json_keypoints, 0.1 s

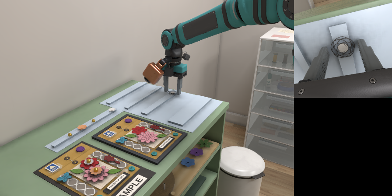R 634 -394 13, 0 0 -100, -98 19 0, 52. Camera 290 671 494, 36 -83 -42, -92 -39 -2
{"arm": {"points": [634.5, -394.9, 132.7, 669.9, -401.2, 12.7, 598.9, -387.6, 12.8]}}

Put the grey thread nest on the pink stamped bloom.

{"arm": {"points": [634.3, -395.5, 133.2, 661.9, -400.2, 13.2, 606.6, -389.6, 13.2]}}
